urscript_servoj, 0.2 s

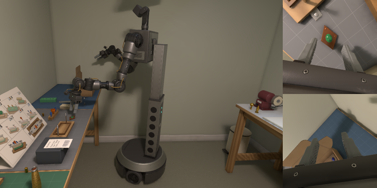R joints 27 -4 0 116 -58 -80 75, 633 -136 350, 84 20 -51, -1 -92 -39, 50. L joints 7 13 44 90 4 -91 13, 374 637 61, 11 22 -97, 88 -47 -1, 55. Torso joints 941. Base. Camera -428 1624 596, 27 -91 -31, -95 -30 6
servoj([0.4779, -0.0612, 0.0068, 2.0172, -1.0200, -1.3876, 1.3171]) # right
rq_move(139) # right
servoj([0.1250, 0.2349, 0.7729, 1.5652, 0.0709, -1.5803, 0.2253]) # left
rq_move(128) # left
set_torso([0.941])
set_base([0.000, 0.000, 0.0000])

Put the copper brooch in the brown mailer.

servoj([0.4775, -0.0618, 0.0078, 2.0177, -1.0207, -1.3875, 1.3168]) # right
servoj([0.1362, 0.2329, 0.7829, 1.4604, 0.0629, -1.4806, 0.2104]) # left
rq_move(131) # left
set_base([0.000, 0.000, 0.0001])
